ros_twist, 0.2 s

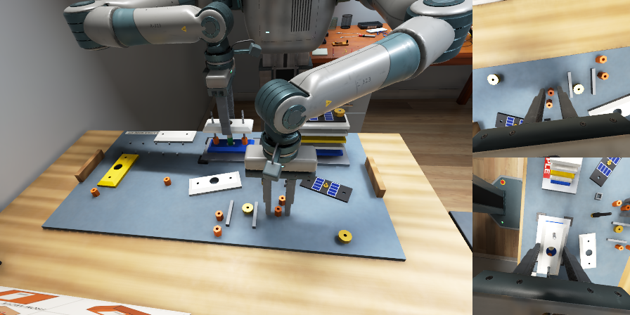R 471 -160 972, -1 0 -100, 100 0 -1, 57. L 696 -14 891, 0 -1 -100, 1 -100 1, 31. Base. Camera 1049 -15 1344, -75 -17 -64, -15 98 -9

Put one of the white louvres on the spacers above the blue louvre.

right_twist: {linear: {x: 0.000, y: -0.004, z: -0.116}, angular: {x: 0.00, y: 0.00, z: 0.00}}
right_gripper: {position: 0.047}
left_twist: {linear: {x: 0.000, y: 0.000, z: 0.000}, angular: {x: 0.00, y: 0.00, z: 0.00}}
left_gripper: {position: 0.031}
cmd_vel: {linear: {x: 0.000, y: 0.000}, angular: {z: 0.00}}
